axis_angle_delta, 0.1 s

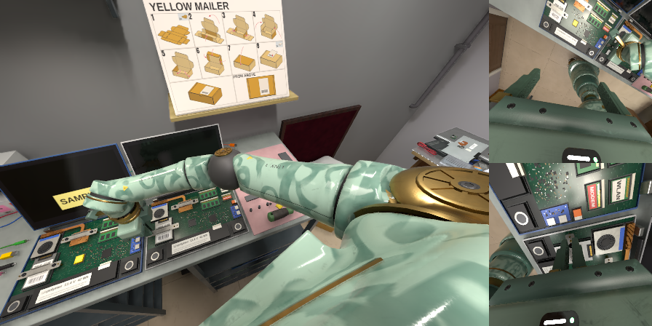R 468 85 49, 0 0 -100, 96 -27 0, 8. L 401 284 379, 0 0 -100, 0 -100 0, 110. Base. Head -36 46. Camera 112 -47 587, 56 -41 -72, -59 -81 0

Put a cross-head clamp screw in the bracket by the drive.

right position: 0.0 0.1 -0.2; gripper: 0.0
left position: 0.0 0.0 0.0
base: 0.0 0.0 0.0
head: 0.1 0.0
